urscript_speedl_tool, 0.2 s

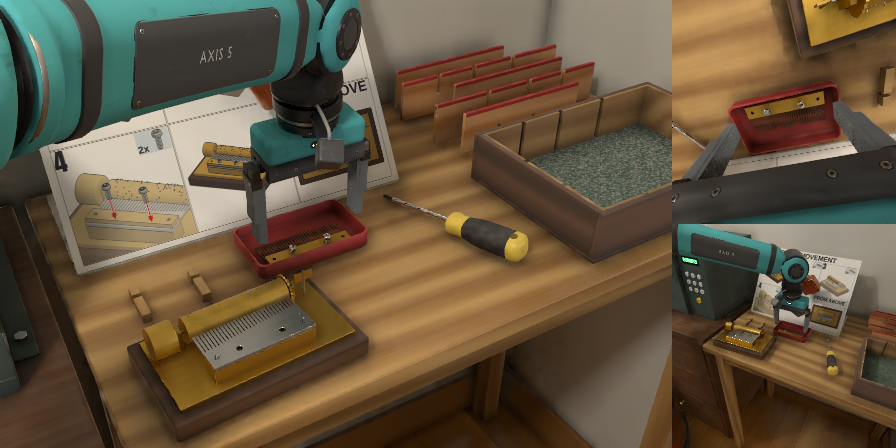R -38 467 702, -3 100 6, -88 0 -48, 107. Camera 524, -1 56 83, 100 2 0

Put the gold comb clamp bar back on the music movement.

speedl(in_tool([0.000, 0.000, 0.000, 0.00, 0.00, 0.00]), a=5)
rq_move(6)
